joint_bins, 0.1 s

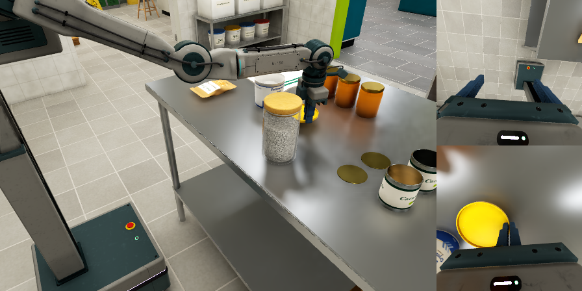R joints 56 21 31 12 -89 2, 744 -501 943, 0 0 -100, -34 -94 0, 3. L joints -17 144 122 131 -49 25, 452 378 1251, 0 0 -100, 0 -100 0, 110. Torso joints 879. Camera 65 -1079 1459, 41 70 -58, 84 -54 -5

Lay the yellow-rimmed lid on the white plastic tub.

128 128 139 128 117 130 8 128 128 128 128 128 128 255 128
